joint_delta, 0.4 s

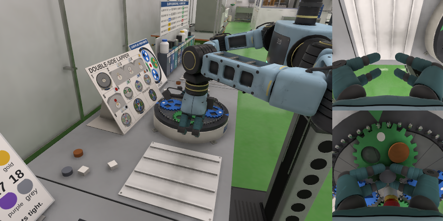R joints 71 37 -85 114 -106 90 92, 393 -89 63, 0 0 -100, -96 27 0, 7, tips 19 -12 108, 19 11 108, -19 10 107, -19 -10 108. L joints 97 81 -96 125 -88 90 -53, 384 310 154, 1 -1 -100, -13 -99 0, 25, tips 19 21 110, 19 -21 109, -19 -21 109, -19 21 109. Torso joints 682. Base. Camera 376 834 503, 14 -87 -47, -98 -17 3

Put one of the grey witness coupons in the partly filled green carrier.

R500500500500500500500511t500495500i500506500m500506500r500495500 L500500500500500500500501t500500500i500500500m500500500r500500500 B500500500
